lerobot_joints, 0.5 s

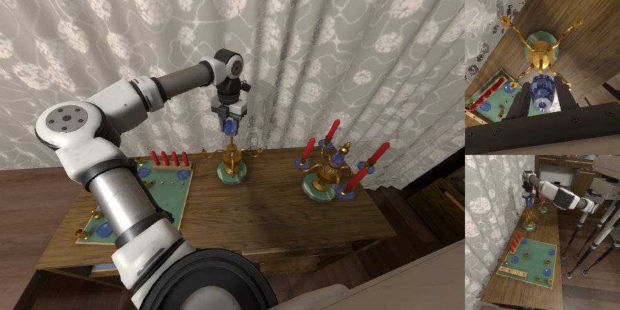R joints -34 109 85 98 70 92 -20, 719 -156 1055, 0 0 -100, -72 -69 0, 39. Torso joints 653. Base. Camera 247 -23 1444, 66 -20 -73, -29 -96 0
{"j1.pos": -33.6, "j2.pos": 109.0, "j3.pos": 84.8, "j4.pos": 98.2, "j5.pos": 70.3, "j6.pos": 92.3, "j7.pos": -19.7, "grip.pos": 36, "t1.pos": 652.6, "forward.pos": 0.0, "left.pos": 0.0, "turn_left.pos": 0.0}

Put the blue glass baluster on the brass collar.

{"j1.pos": -31.6, "j2.pos": 108.8, "j3.pos": 85.5, "j4.pos": 95.9, "j5.pos": 70.6, "j6.pos": 92.4, "j7.pos": -19.3, "grip.pos": 31, "t1.pos": 652.7, "forward.pos": 0.1, "left.pos": 0.0, "turn_left.pos": 0.0}
